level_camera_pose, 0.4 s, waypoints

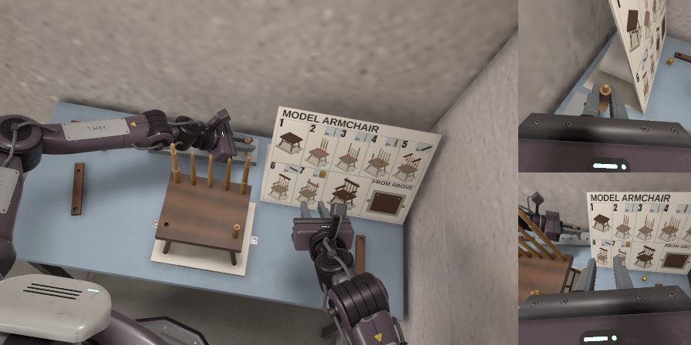R 206 875 352, -3 59 81, 100 0 4, 26. L 83 1054 601, 81 55 21, 25 0 -97, 14. Base. Camera 1191, 9 89 44, 99 -10 0
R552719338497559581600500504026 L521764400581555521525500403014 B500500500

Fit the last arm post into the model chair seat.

L521764400581555521525500403000 B500502500
